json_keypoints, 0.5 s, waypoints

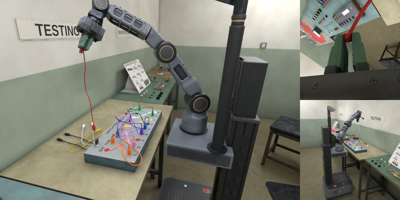R 515 298 480, 14 55 -82, -47 -69 -54, 11. Base. Camera 35 958 532, 27 -90 -34, -96 -29 2
{"arm": {"points": [498.4, 231.7, 579.3, 522.2, 308.2, 488.7, 507.5, 286.8, 471.9]}, "base": [0.0, 0.0, 0.000]}

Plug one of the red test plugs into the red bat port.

{"arm": {"points": [498.1, 231.0, 579.1, 519.7, 304.2, 486.0, 510.1, 290.4, 475.1]}}
